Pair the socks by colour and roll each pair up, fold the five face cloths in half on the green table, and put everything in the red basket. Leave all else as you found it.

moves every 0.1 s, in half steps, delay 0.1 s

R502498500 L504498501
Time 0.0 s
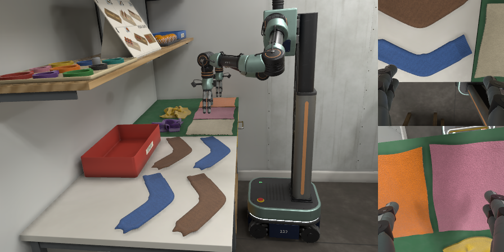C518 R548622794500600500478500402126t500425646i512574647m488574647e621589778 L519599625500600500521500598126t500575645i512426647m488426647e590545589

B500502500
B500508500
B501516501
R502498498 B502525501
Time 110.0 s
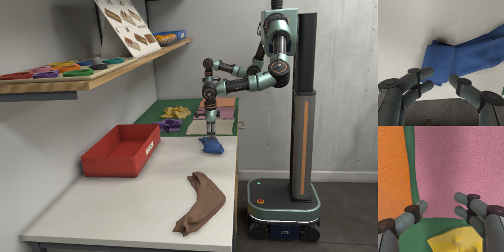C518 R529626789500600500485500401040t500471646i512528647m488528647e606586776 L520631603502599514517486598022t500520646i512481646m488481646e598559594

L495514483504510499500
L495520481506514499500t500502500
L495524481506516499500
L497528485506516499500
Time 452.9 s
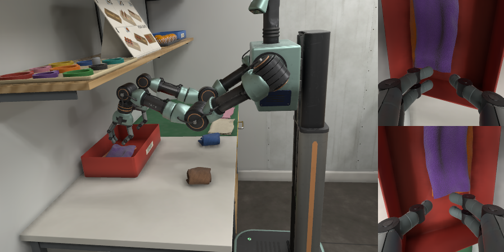C518 R423616618467594498406468515025t500478645i512520646m488520646e519584618 L415616568469594512593533485024t500521646i512480647m488480647e506584538

B499488500
L504498503 B498481500
L503496507500500500500 B498475500
L503496505 B498470500
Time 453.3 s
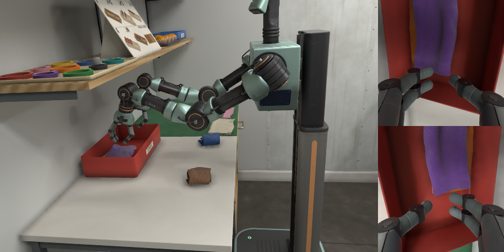C518 R424616622467594499406468515025t500478645i512520646m488520646e520584622 L416616571469594512593533485024t500521646i512480647m488480647e507584542

B497465500
B497459500
B496453500
B497447500
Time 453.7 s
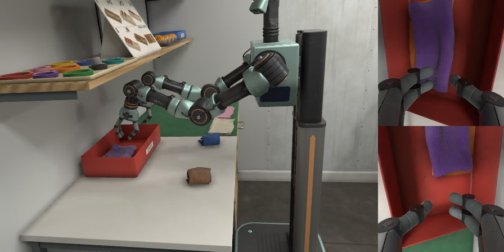C518 R427616636467594499406468515025t500478645i512520646m488520646e523584636 L419616585469594512593532485024t500521646i512480647m488480647e511584556

B496443500
L503498509 B496441499
B495437500
B494433500
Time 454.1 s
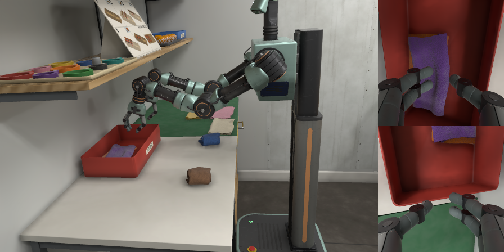C518 R432616656467594498406468515025t500478645i512520646m488520646e528584659 L424616606469594512593532485024t500521646i512480647m488480647e516584579

B494432500
B494429500
B494426500
B494427500
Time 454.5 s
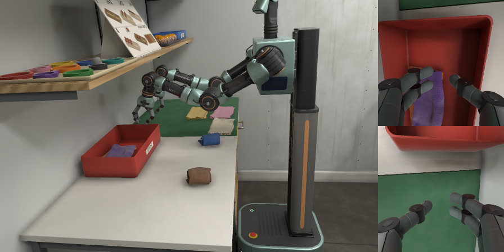C518 R439616684467594499407468515025t500478645i512520646m488520646e535584687 L431616633469594512593533485024t500521646i512480647m488480647e523584608

B494424499
B494423500
B494425500
B494426500
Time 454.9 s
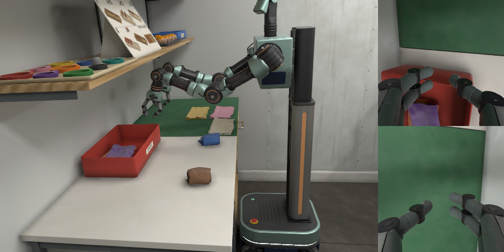C518 R447616719467594498407468515025t500478645i512520646m488520646e543584718 L439616668469594512593533485024t500521646i512480647m488480647e530584639

B494426500
B495429500
B495430500
B495433500
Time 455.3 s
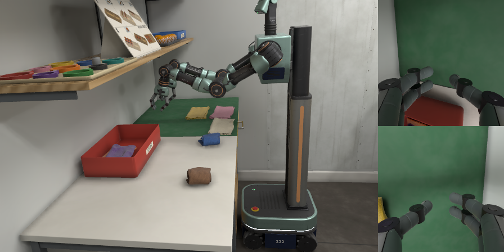C518 R455616749467594498407468515025t500478645i512520646m488520646e550584748 L447616699469594512593533485024t500521646i512480647m488480647e538584669

B495437499
B495441499
B495445500
B496450500
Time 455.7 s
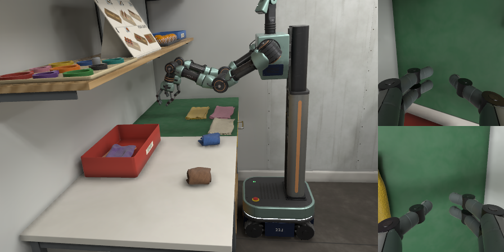C518 R461616776467594498407468515025t500478645i512520646m488520646e557584775 L453616725469594512593533484024t500521646i512480647m488480647e544584695

B497455500
B497461500
B497466500
B498471500
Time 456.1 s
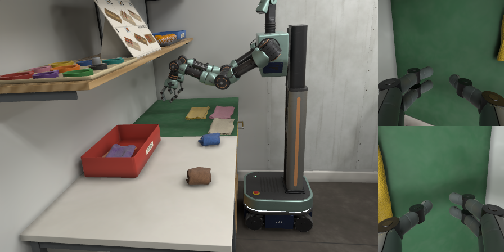C518 R465616793467594498407468515025t500478645i512520646m488520646e561584794 L457616743469594512593533484024t500521646i512480647m488480647e549584714

B498476500
B499483500
B499490500
hold
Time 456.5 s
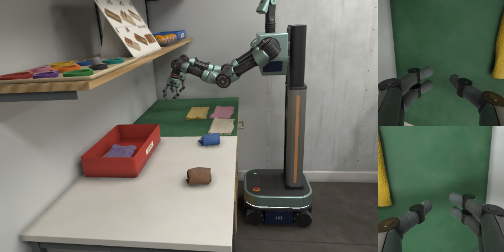C518 R468616805467594498407468515025t500478645i512520646m488520646e564584804 L460616755469594512593533484024t500521646i512480647m488480647e551584724

hold
hold
hold
hold
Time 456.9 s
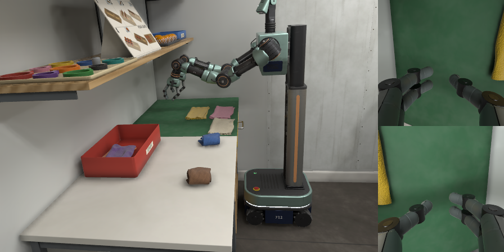C518 R468616805467594498407468515025t500478645i512520646m488520646e564584805 L460616755469594512593533485024t500521646i512480647m488480647e551584725

hold
R514506499499500496500 L514506499499500496500
R527514495499500492500 L527514495499500492500
R542526493498502487500 L542526493498500487500
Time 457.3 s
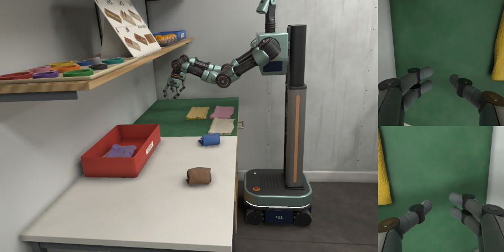C518 R469616805468595498406469515025t500478645i512520646m488520646e564585805 L461616755470595512594532484024t500521646i512480647m488480647e551585725

R552532491497502483500 L552532495497500483500
R556538492498502479500 L558538494496500479500
R554538491498502479500 L556538494494500479500
R554542491496502475500 L554542491494500477500
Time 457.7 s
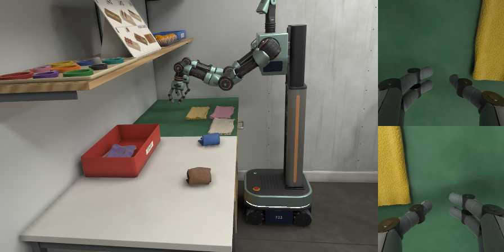C518 R479623804479598497403480517025t500478645i512520646m488520646e568589803 L471623754481598510597520484024t500521646i512480647m488480647e555589725

R552544491497502473500 L550542493494500475500
R546544494497502473500 L546544494495498473500
R540546493495502473500 L540548495495498471500
R531550495496502477500 L532550493494500477500
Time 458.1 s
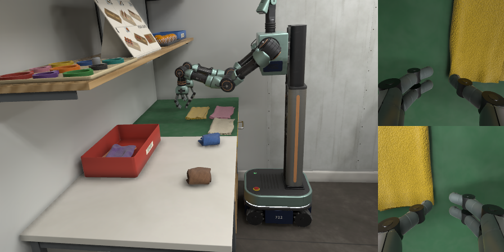C518 R490633802498600495402499519025t500478645i512520646m488520646e570592803 L482633752499600506599502484024t500521646i512480647m488480647e557591725

R523552496497502481500 L523550494497500483500
R515542497 L515540497497500491500
R508524499 L508526499
R506512499 L506512501
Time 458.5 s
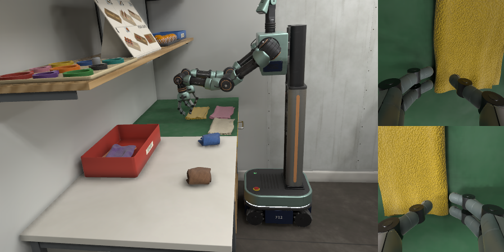C518 R495643801511599492403512520025t500478645i512520646m488520646e569591805 L487643751513599503598488485024t500521646i512480647m488480647e555590724

hold
hold
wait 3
L500496498
hold
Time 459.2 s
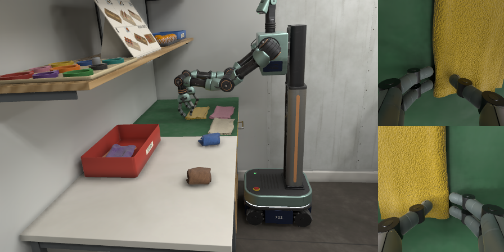C518 R495645801511599492403512520025t500478645i512520646m488520646e569592805 L487645751513599503598488484024t500521646i512480647m488480647e556591724

hold
L502498498
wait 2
R502502500 L504502499
R502508500 L504510499
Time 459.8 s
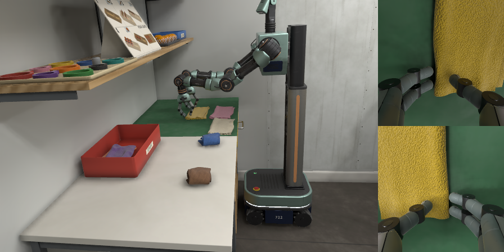C518 R495645801511599492403512520025t500478645i512520646m488520646e569592805 L487645751513599503598488484024t500521646i512480647m488480647e556591724

R502514500 L504514501
R504516499 L502516500
R504512499 L502514500
R504508499 L504510499
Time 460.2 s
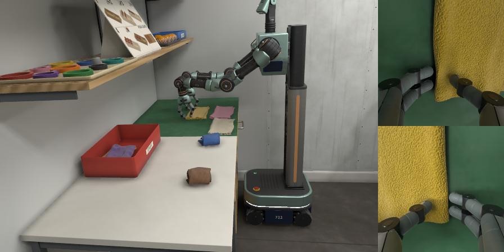C518 R495648801510599492403512520025t500478645i512520646m488520646e569592805 L487648751512599503598488484024t500522646i512480647m488481646e556591724

Rt500501500
Rt500502500i500499500 L504508499500500498500m500498501
Rt500505498i500496499m500497499
Rt500508497i500494498m500495499 Lt500499500
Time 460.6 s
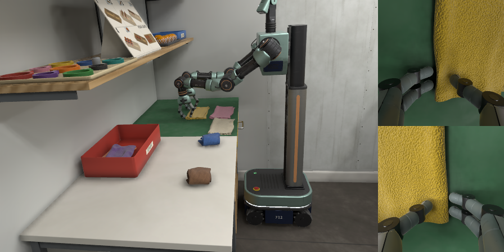C518 R495648801510599492403511520024t500479645i512520646m488520646e569592805 L487648751512599503598489484024t500522646i512480647m488481646e555591724

Rt500507498
Rt500505499i500498500 Lm500497501
Rt500502500m500498500
Ri500501501m500499501
Rt500506498i500496499m500495499 Lt500494500i500505500m500503501
R504506501t500515494i500489496m500488497
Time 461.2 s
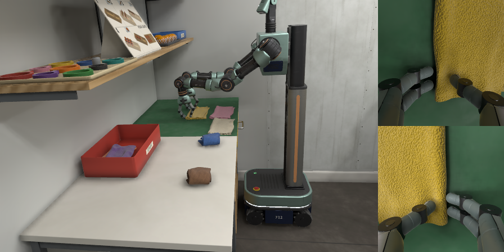C518 R495648801510599492403511520016t500484644i512516645m488517645e569592805 L487648751512599503598488484024t500522646i512480647m488481646e555591724

Rt500522489i500483493m500482493 L504506499i500505500m500504501
Rt500519491i500485494m500484494 Lt500500499i500505500m500505500
R504504499i500486495m500485494 Li500505500m500506500
Rt500515493 Li500505500
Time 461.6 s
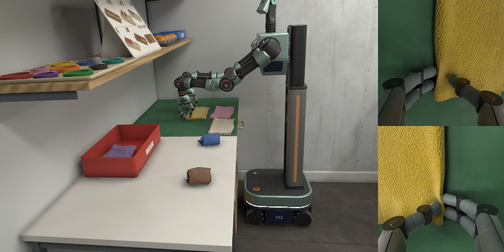C518 R495649801510599492403512520001t500492641i512510643m488511644e569592805 L487648751512599503598489484018t500519646i512485647m488482647e555590724

Rm500485494 L507506497i500505500m500506500
Rt500516492 Li500505500m500506500
Ri500486494 Li500506500m500506500
Rm500484494 Li500506500m500506500
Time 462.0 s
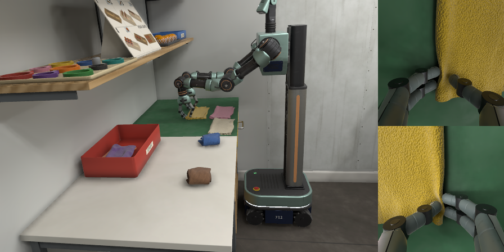C518 R495649801510599492403512520001t500492641i512509644m488511644e569592805 L487648751512599503598489484015t500520645i512490647m488486647e555591724

Li500506499m500506499
Li500506499m500506499
Rt500517492m500484493 Lm500506499
Ri500486494 Lm500505500
